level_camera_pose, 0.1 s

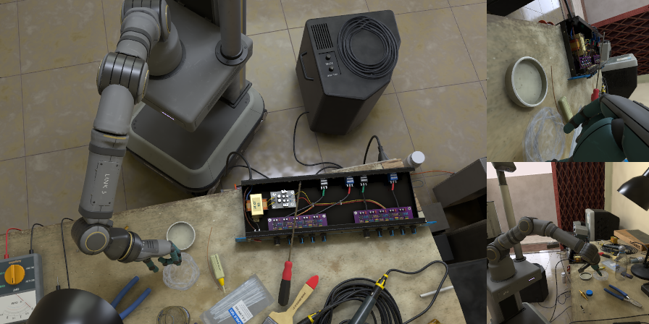R -179 1061 86, 13 88 -45, 96 0 27, 25, tips 13 14 105, 13 66 105, 6 36 62. Camera 1806, 0 95 30, 100 0 0
R455765272513588455596500527025t500500500i500500500m500500500

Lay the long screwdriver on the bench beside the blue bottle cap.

R443765277515584448596500527030t500496499i500503500
